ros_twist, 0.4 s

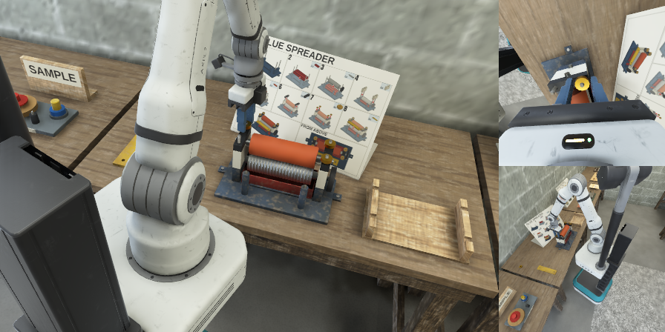R 457 104 158, 0 -1 -100, 99 12 0, 34. Base. Camera -274 -363 794, 63 39 -67, 56 -82 6

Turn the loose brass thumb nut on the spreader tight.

twist: {linear: {x: 0.000, y: 0.000, z: -0.001}, angular: {x: -0.01, y: 0.02, z: 2.13}}
gripper: {position: 0.034}
cmd_vel: {linear: {x: 0.000, y: 0.000}, angular: {z: 0.000}}
